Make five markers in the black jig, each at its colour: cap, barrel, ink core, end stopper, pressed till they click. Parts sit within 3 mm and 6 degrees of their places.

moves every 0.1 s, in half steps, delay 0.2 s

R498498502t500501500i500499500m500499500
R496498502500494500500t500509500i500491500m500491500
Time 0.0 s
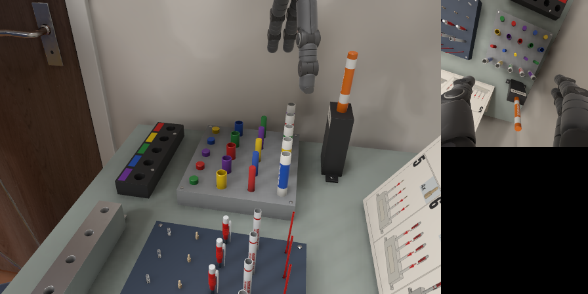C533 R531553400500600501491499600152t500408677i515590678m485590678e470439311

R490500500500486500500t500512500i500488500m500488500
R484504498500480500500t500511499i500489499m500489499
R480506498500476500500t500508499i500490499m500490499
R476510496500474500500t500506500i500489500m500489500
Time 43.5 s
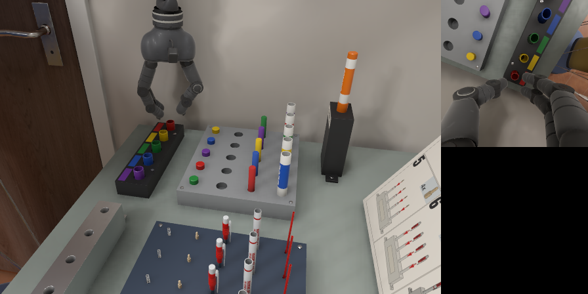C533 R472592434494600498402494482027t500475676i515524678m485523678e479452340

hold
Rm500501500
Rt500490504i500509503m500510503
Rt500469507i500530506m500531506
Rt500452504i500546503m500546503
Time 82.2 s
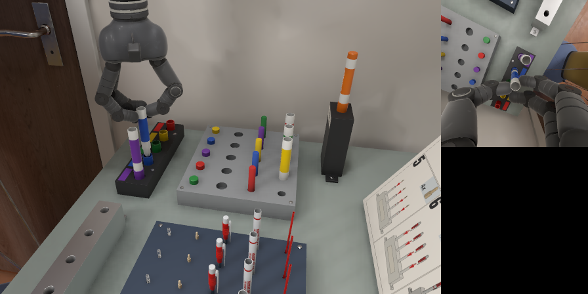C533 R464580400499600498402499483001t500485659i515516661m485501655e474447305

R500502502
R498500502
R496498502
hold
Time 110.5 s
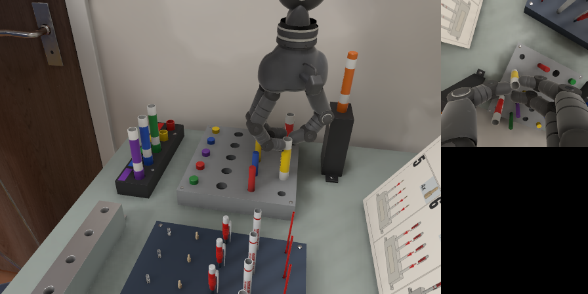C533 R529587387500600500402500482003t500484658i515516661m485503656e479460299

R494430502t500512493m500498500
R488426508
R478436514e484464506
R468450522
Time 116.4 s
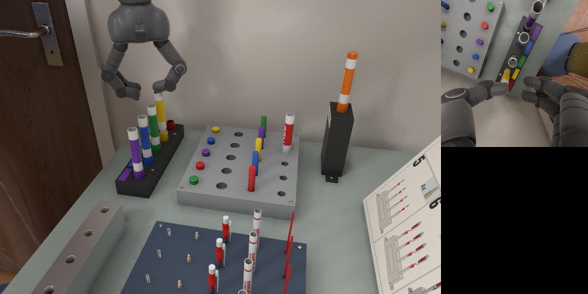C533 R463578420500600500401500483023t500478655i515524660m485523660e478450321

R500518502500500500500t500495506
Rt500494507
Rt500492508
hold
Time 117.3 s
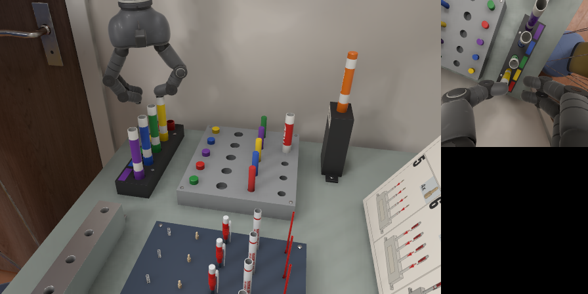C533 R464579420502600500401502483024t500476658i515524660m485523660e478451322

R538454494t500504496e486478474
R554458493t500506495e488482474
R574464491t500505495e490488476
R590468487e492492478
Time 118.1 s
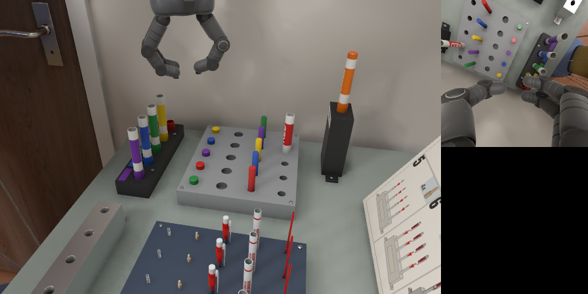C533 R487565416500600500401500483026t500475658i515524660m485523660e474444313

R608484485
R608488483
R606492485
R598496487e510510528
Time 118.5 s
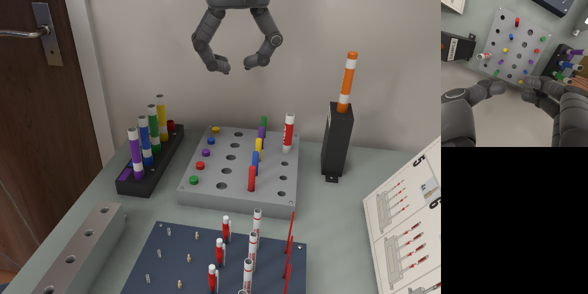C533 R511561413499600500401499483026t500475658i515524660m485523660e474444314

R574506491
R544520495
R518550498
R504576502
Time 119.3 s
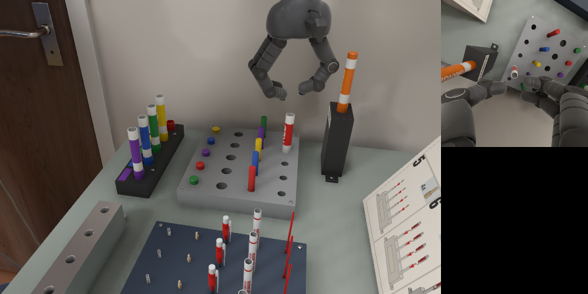C533 R534576409500600500401500483026t500475658i515524660m485523660e480455319

R496518502
hold
R498500502
hold
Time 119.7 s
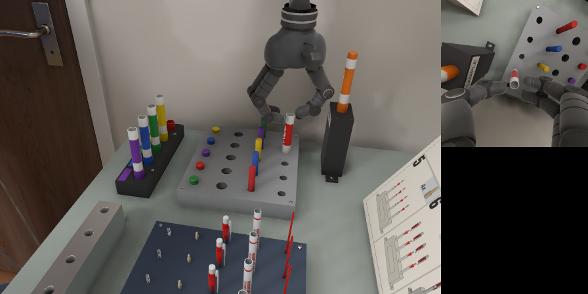C533 R534586409500600500401500483026t500475658i515524660m485523660e483461320

hold
hold
Rt500503500i500496500m500496500
Rt500504500i500495500m500495500
R498498502t500504500i500495500m500495500
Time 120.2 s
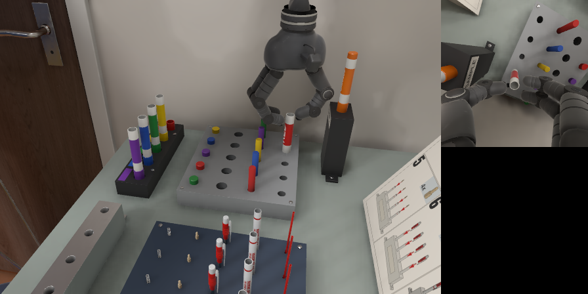C533 R534587409500600500401500483026t500475658i515524660m485523660e483461320

Rt500504500i500495500m500495500
Rt500503500i500495500m500495500
Rt500503500i500495500m500495500
Rt500504500i500495500m500495500
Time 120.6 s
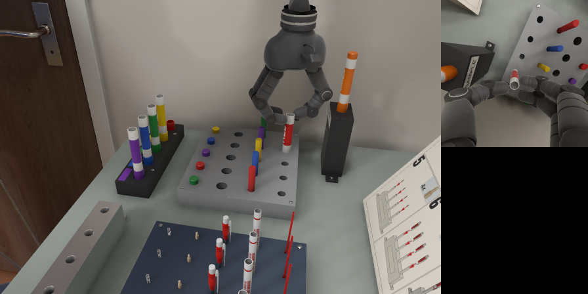C533 R534587409500600500401500483015t500480659i515517660m485517660e483461320

Rt500499500i500500499m500495500
Rm500495500
Rt500501499i500498499m500500499
Rt500506497i500495498m500498498
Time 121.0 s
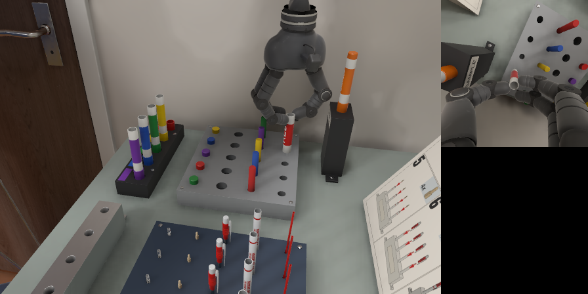C533 R534587409500600500401500483010t500481659i515515660m485511660e483461320

Rt500511495i500491496m500495496
R498494502t500512494i500489495m500492496
R498478502m500494497
R498458502t500511494i500486494m500496498
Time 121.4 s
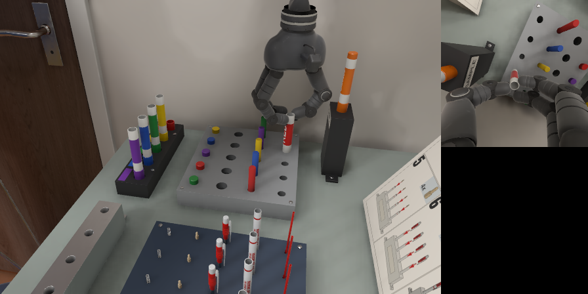C533 R534587409500600500401500483005t500483658i515515660m485507657e483461320

R498434502t500511494i500485493m500497499
R496422502t500511494
R490428504t500512493i500484492
R480446508
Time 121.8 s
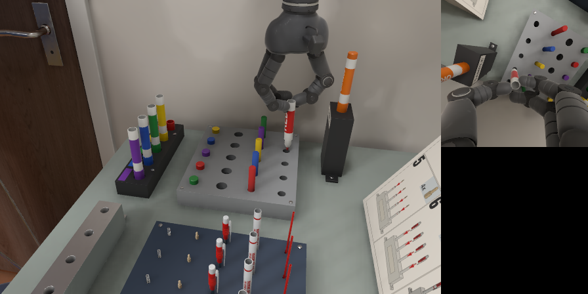C533 R534577409500600500401500483002t500484659i515516661m485501655e481457319

R464460516e488474506
R448468523
R428474531
R412482537
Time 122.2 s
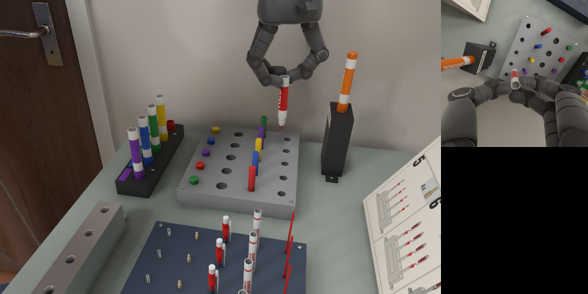C533 R529567411500600500401500483001t500485659i515516661m485500655e478450318

R399488541
R395492543e496490514
R393496545e496490520
R391498545
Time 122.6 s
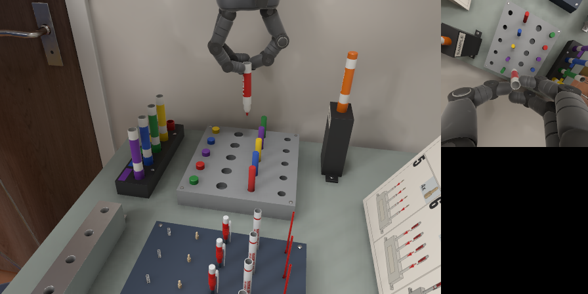C533 R510563419501600500401501483001t500485659i515516661m485500655e476446319

R393504543
R395508543
R403514541t500511494i500483491e506506534
R418520535
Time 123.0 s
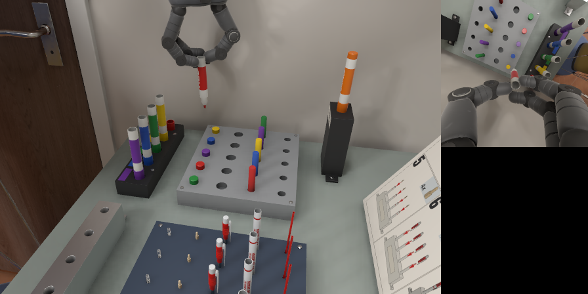C533 R488564427501600500401501483001t500485659i515516661m485500655e475444323

R438526525
R458530517
R478532510
R490532504
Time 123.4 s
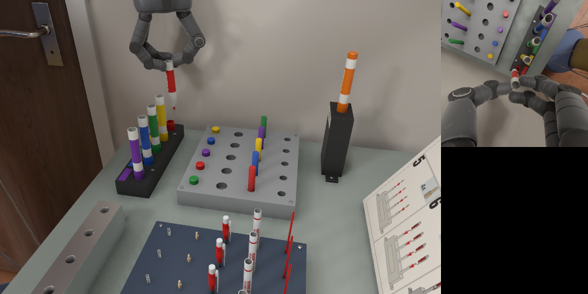C533 R473569434501600500401501483001t500485659i515516661m485500655e476446330

R496520502
hold
hold
R498498502
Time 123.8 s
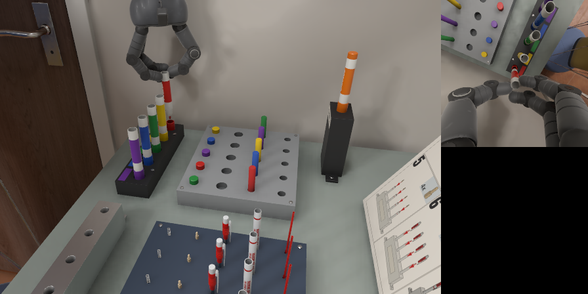C533 R471574434500600500401500483001t500485659i515516661m485500655e478450333

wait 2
R500502500
R500506500498500502500
R498510500
R498514502
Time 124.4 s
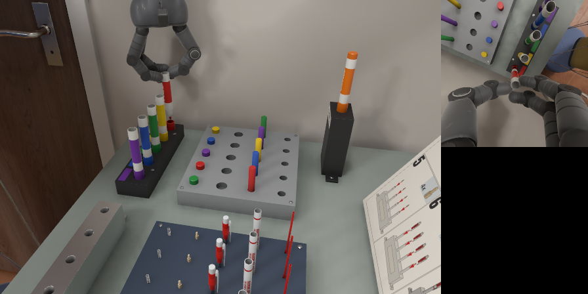C533 R471575434500600500401500483001t500485659i515516661m485500655e478450333

R498512502
R498508502
R498506500
R498506500
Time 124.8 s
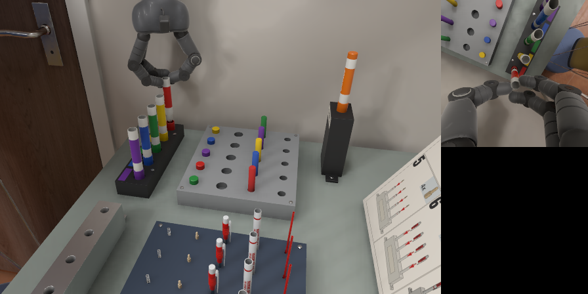C533 R471578434499600499401499483001t500485659i515516661m485500655e479452333

R498506502
R498508504t500510494i500482490
R500510502
R500508502498500502500
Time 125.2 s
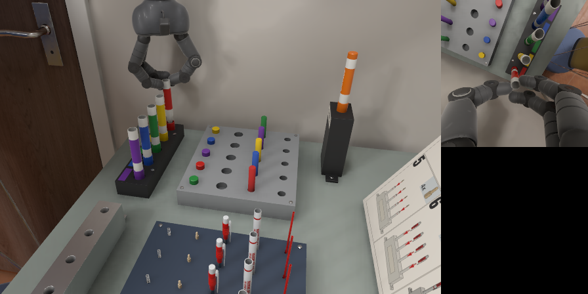C533 R471579434499600499401499483001t500485659i515516661m485500655e480453334

R498506502e500502504
hold
hold
hold
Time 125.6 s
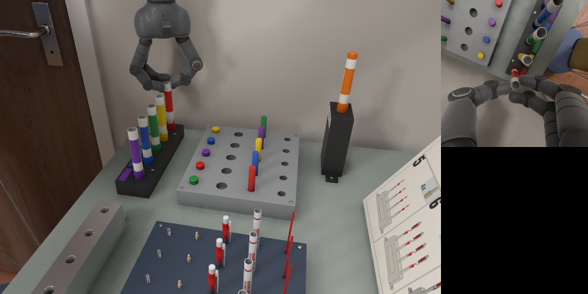C533 R471580434498600498401498483001t500485659i515516661m485500655e480454335

R498500502t500508496i500486493
R498498502t500503499i500495498
Rt500499500i500501500m500501500
R496494502t500498500i500502500m500502500
R494480500502500498500t500496500i500503500m500504500
R492466500t500496499i500504499m500505500
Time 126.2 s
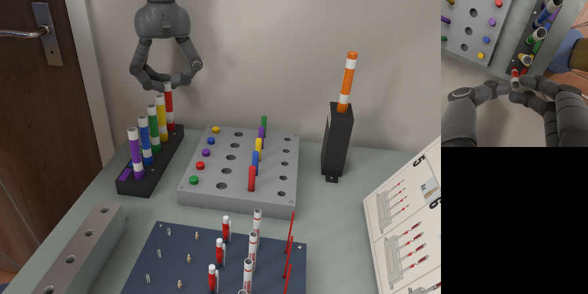C533 R471580434498600498401498483003t500484659i515517662m485501655e480453335

R484466494t500491499i500509499m500518503
R476478490t500494499i500505499m500518504
R472492490t500496500m500514504
R474502492i500499499m500507502
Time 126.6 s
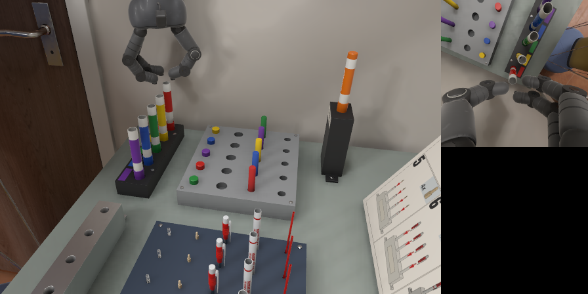C533 R469575433499600499401499483019t500477659i515524661m485512657e478450332

R484512494500498500500
R492516498i500499500m500502501
R498516502
R500514504500500498500
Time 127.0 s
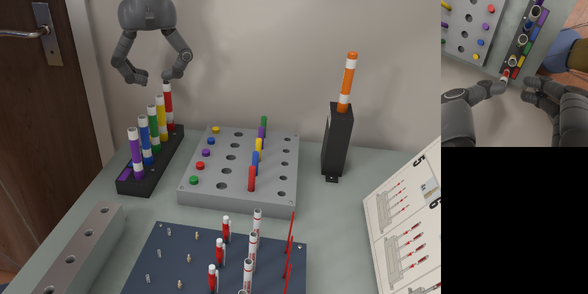C533 R465576431499600500402499482026t500474659i515524660m485522659e478450331

R500518502
R500522502
R500524500t500498504e508514504
R500522500
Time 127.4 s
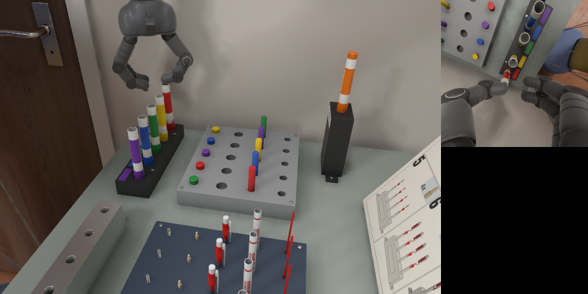C533 R466578431501600500402501482024t500477656i515523660m485523660e479452331

Rt500497505
Rt500495506
hold
R498514500t500494507
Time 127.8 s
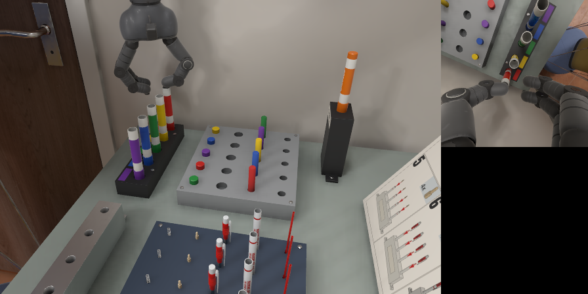C533 R466580431501600500402501482023t500478656i515523660m485523660e480452332

R498512500t500498505i500498500m500498500
R496498500t500499502i500497499m500498499
R498482500t500503500i500494498m500494498
R510474496t500508497i500491496m500491496
R524472492t500509496i500492497m500492497
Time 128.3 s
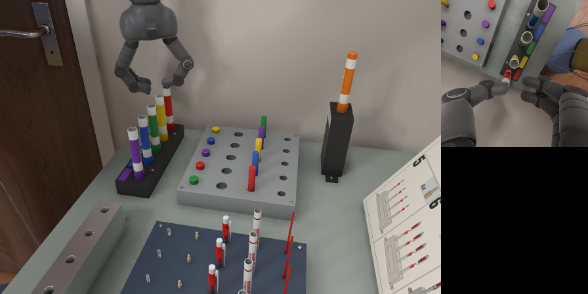C533 R466580431501600500402501482022t500478657i515522660m485522660e479452332

R546484485t500497503i500503502m500503502
R566500477t500493504e502506468
R582514471i500506503m500506503e506514468
R590520469e508520470
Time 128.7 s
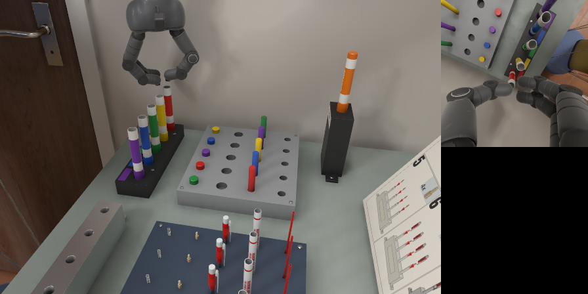C533 R472575429500600500402500482008t500484655i515515657m485515657e478450328

R592524469e510522472
R592524469e510522476
R592524469e510524480
R590524469e510526484
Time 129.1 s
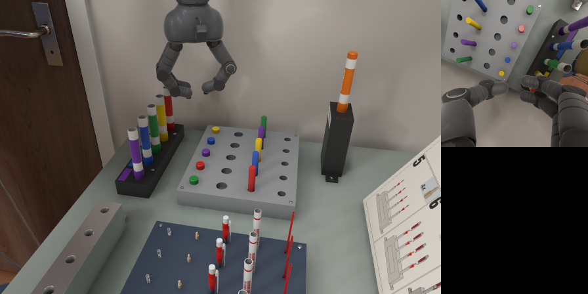C533 R490580423499600500402499482020t500478658i515521660m485521660e480454322

R586526469e510526490
R580530473e512528494
R562536479e512528498
R542538487
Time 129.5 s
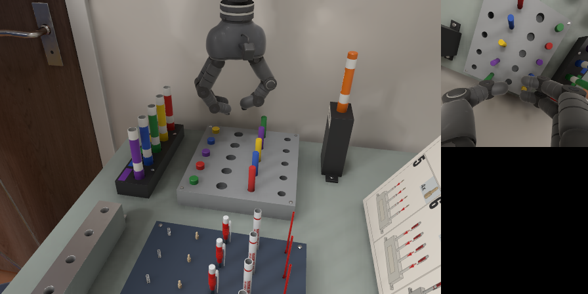C533 R510585416499600500402499482021t500477658i515521660m485521660e482458319

R522536494
R508528500
R498518502
hold
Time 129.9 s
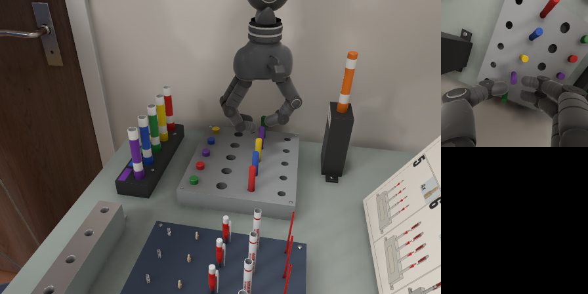C533 R521593412500600500402500482021t500477658i515521660m485521660e484464319

hold
hold
hold
Rt500505500i500496500m500496500
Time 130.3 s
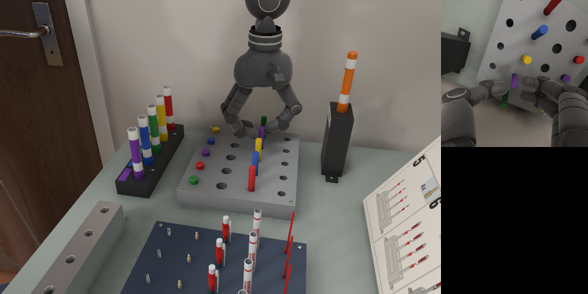C533 R521596412500600500402500482021t500477658i515521660m485521660e485465319

Rt500506500i500495500m500495500
Ri500495500m500495500
Rt500504500i500495500m500495500
Rt500503500i500495500m500495500
Rt500503500i500495500m500495500
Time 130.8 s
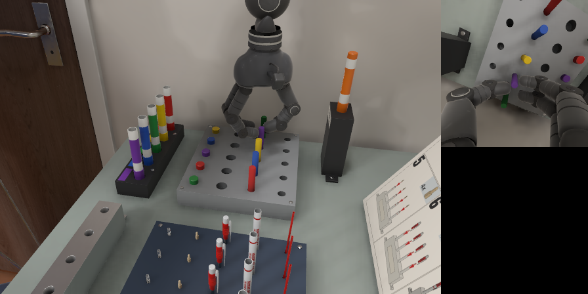C533 R521596412500600500402500482011t500483658i515516660m485516660e485465319

Rt500499500i500499500m500495500
Rm500495500
Rt500501499i500498499m500500499
Rt500504498i500496498m500500498
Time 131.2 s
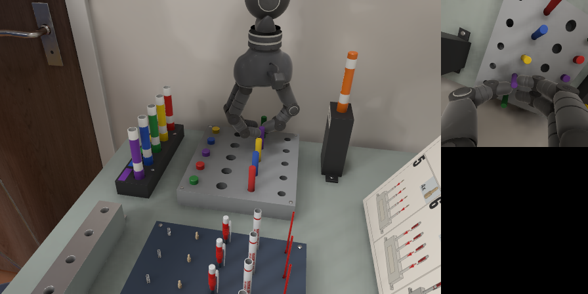C533 R521596412500600500402500482004t500485659i515513661m485511660e485465319

R498494500
R498480500t500504498i500496498m500499499
R498464502
R496450502
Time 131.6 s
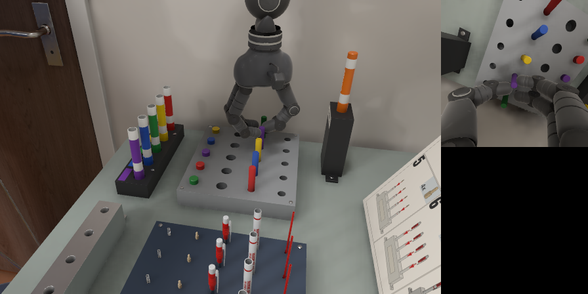C533 R521596412500600500402500482003t500485658i515512660m485509659e485465319

R492446502
R480450496
R460458485e484472476
R436458477e480470462
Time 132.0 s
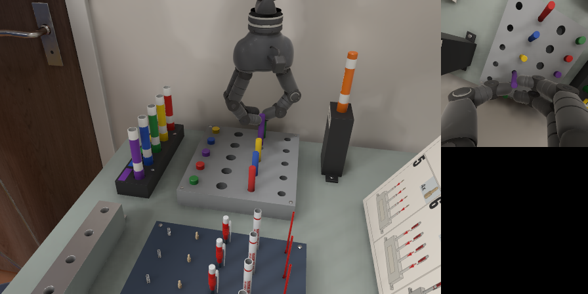C533 R520587412500600500402500482003t500485658i515512660m485509658e482460317

R420454471e479470452
R410456469e479472448
R408458467e477472450
R406460467e475474450
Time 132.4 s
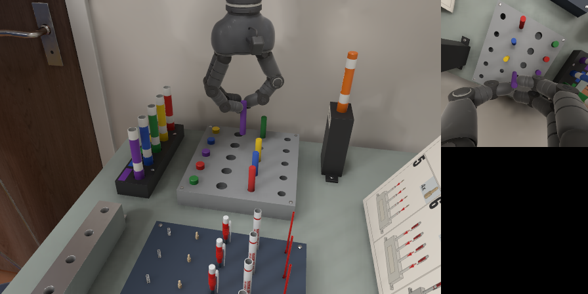C533 R509578408501600500402501482003t500485658i515512660m485508658e478453309

R406460467e473474452
R404460467e473476452
R404460467e473476454
R404464467e473478456
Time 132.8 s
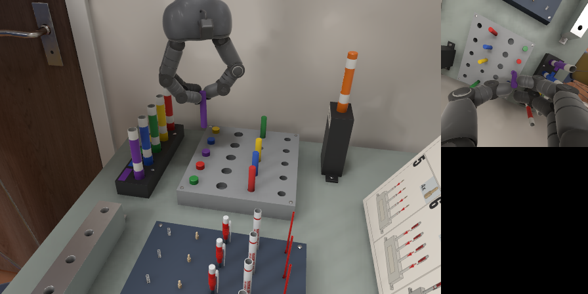C533 R490570400501600500402501482003t500485658i515512660m485508658e472447299

R408466469e473480458
R420476473e478486464
R436486479e486492472
R460504489e498504484
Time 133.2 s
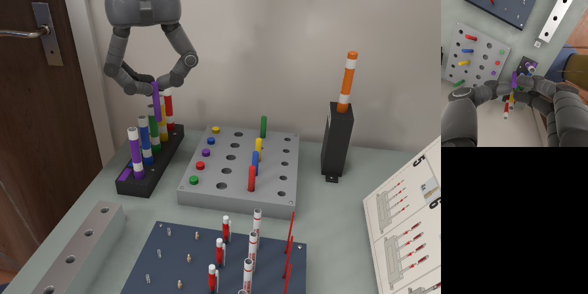C533 R470563393501600500402501482003t500485658i515512660m485508658e466441290

R482516498e506512494
R496514502
R498504502
hold
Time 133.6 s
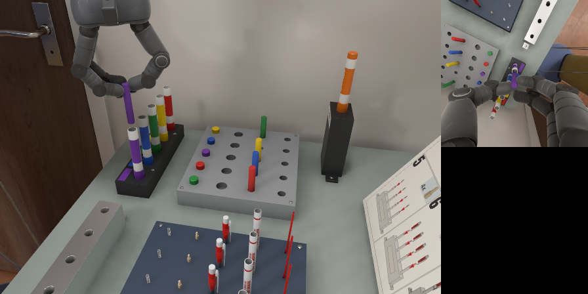C533 R461563389501600500402501482003t500485658i515512660m485508658e464440287

hold
hold
R498500502
hold
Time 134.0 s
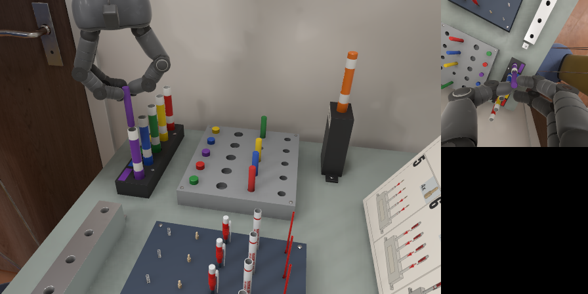C533 R461564389500600500402500482003t500485658i515512660m485508658e465441287

hold
R498500502
R498502502502502498500
R498508502
R498512502500500498500
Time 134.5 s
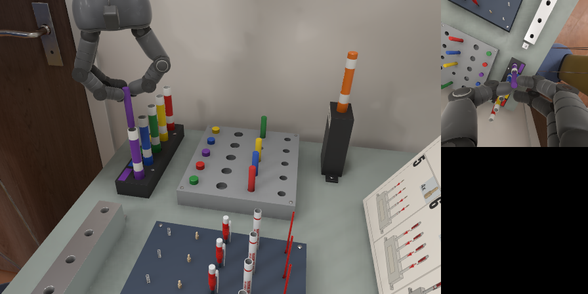C533 R461564389500600500402500482003t500485658i515512660m485508658e465441287

R498518502
R496522502
R496528502
R498534502
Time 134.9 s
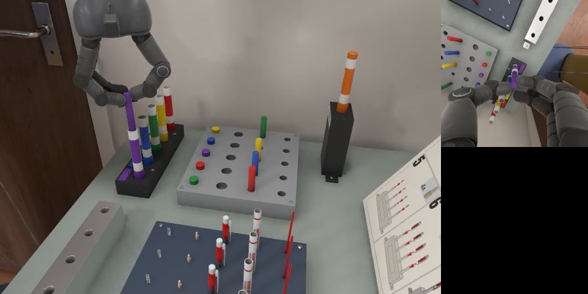C533 R461567389501600500402501483003t500485658i515512660m485508658e466443288

R498538500e518526502
R498536500e516524502
R498528502e512520500
R498520502
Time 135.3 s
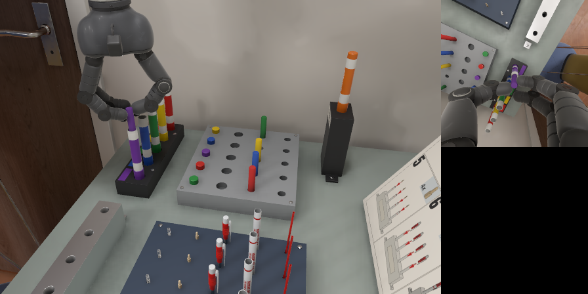C533 R461574389501600500402501483003t500485658i515512660m485508658e470447289

R498508502
hold
hold
Rt500502499
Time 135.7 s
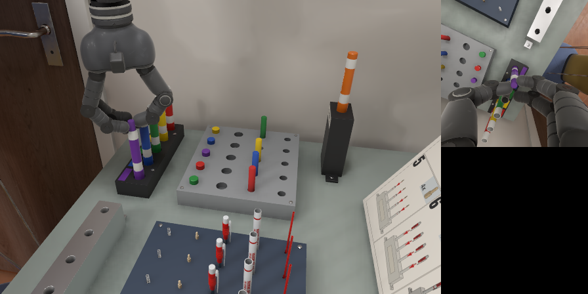C533 R461579389501600500402501483003t500485658i515512660m485508658e471450290

R498496502t500501500i500499500
Rt500499500i500501500m500501500
R498496502t500498500i500502500m500503500
Rt500496500i500504500m500504500
Rt500495500i500505500m500505500
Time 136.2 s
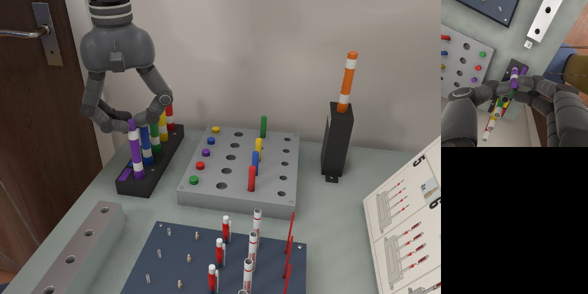C533 R461579389501600500402501483003t500485659i515513661m485509658e471450290

Rt500494500i500507500m500509501
Rt500496500m500508501
Rm500506501
Rm500503501
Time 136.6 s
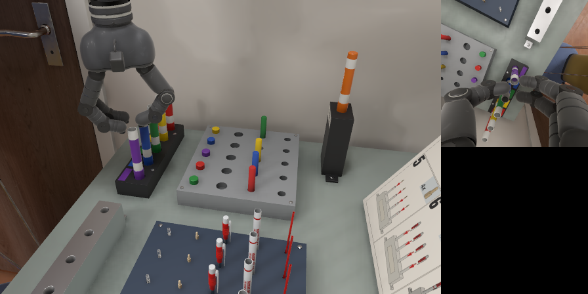C533 R461579389501600500402501483015t500479659i515518661m485515659e471450290

Ri500500499
hold
R500496502
R506488502
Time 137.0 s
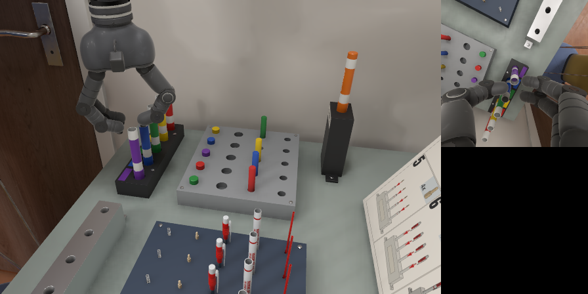C533 R461579389501600500402501483021t500477659i515521660m485520660e471450290

R518484502
R542490501
R566502501e504514488
R586512503e510520494
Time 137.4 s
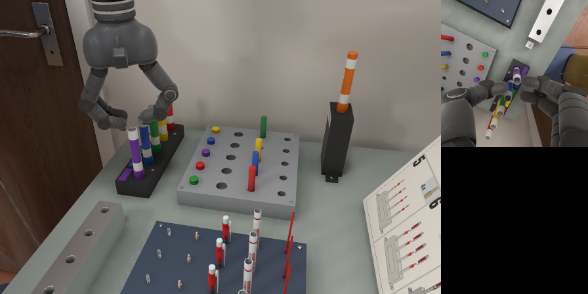C533 R463577389501600500402501483021t500477659i515521660m485521660e471449290

R596518503500500500500e514524500
R600522503e516526504
R600522503e516526508
R600524501e516524512
